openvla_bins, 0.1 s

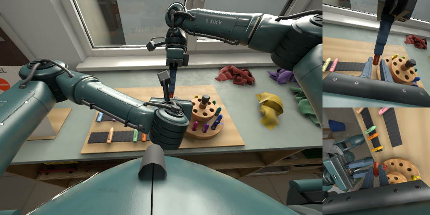R 36 -67 425, -7 95 32, 9 -31 95, 14. L 33 -28 418, 10 -32 94, 99 9 -7, 21. Base. Head -3 49. Camera 468, 0 -66 -75

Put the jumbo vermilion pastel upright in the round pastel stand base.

131 131 130 135 129 127 21 123 134 130 114 127 127 50 128 128 128 128 128
